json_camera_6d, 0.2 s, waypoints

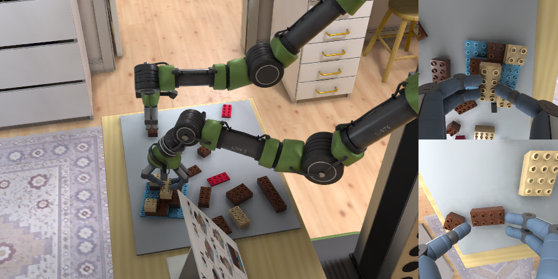R -184 -61 1746, 0 73 68, 4 68 -73, 51, tips 0 -35 132, 12 34 133, -12 33 133. L -120 132 1509, 0 74 68, -100 -3 4, 18, tips 0 18 129, 12 -17 130, -12 -17 130. Base. Camera 1200, 0 -73 -68
{"right": {"position": [-0.184, -0.061, 1.746], "rotation": [0.999, -0.028, 0.035, 0.044, 0.683, -0.729], "gripper": 0.051, "thumb": [0.000, -0.035, 0.132], "index": [0.012, 0.034, 0.133], "middle": [-0.012, 0.033, 0.133]}, "left": {"position": [-0.120, 0.132, 1.509], "rotation": [-0.048, 0.676, -0.735, -0.999, -0.030, 0.038], "gripper": 0.018, "thumb": [0.000, 0.018, 0.129], "index": [0.012, -0.017, 0.130], "middle": [-0.012, -0.017, 0.130]}, "base": [0.000, 0.000, 0.000]}

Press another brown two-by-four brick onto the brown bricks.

{"right": {"position": [-0.184, -0.056, 1.752], "rotation": [0.999, -0.028, 0.035, 0.044, 0.683, -0.729], "gripper": 0.051, "thumb": [0.000, -0.035, 0.132], "index": [0.012, 0.034, 0.133], "middle": [-0.012, 0.034, 0.134]}, "left": {"position": [-0.124, 0.138, 1.517], "rotation": [-0.058, 0.683, -0.728, -0.998, -0.037, 0.045], "gripper": 0.003, "thumb": [0.000, 0.005, 0.121], "index": [0.012, -0.008, 0.126], "middle": [-0.012, -0.008, 0.126]}, "base": [0.000, -0.001, 0.000]}
